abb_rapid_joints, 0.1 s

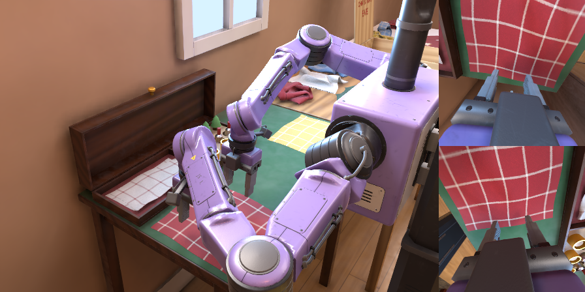R joints 108 -13 74 88 -48 -85 30, 345 168 60, 4 0 -100, 100 0 4, 56. L joints 137 102 42 137 -61 -114 -14, 346 348 59, 4 0 -100, -100 0 -4, 56. Torso joints 650. Base. Camera -137 888 692, 52 -69 -51, -79 -61 0
T_ROB_R: MoveAbsJ [108.4,-12.9,73.8,87.5,-48.0,-84.8,29.7], vmax, fine, tool0;
T_ROB_R: g_MoveTo 56.1;
T_ROB_L: MoveAbsJ [136.6,101.9,42.2,137.2,-61.1,-114.0,-13.8], vmax, fine, tool0;
T_ROB_L: g_MoveTo 56.0;
Set_torso [650.1];
Set_base [0.0,0.0,0.0];

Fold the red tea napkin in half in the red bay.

T_ROB_R: MoveAbsJ [105.8,-13.8,71.5,87.0,-50.0,-81.9,28.8], vmax, fine, tool0;
T_ROB_L: MoveAbsJ [135.0,101.8,38.5,136.4,-65.9,-110.1,-16.0], vmax, fine, tool0;
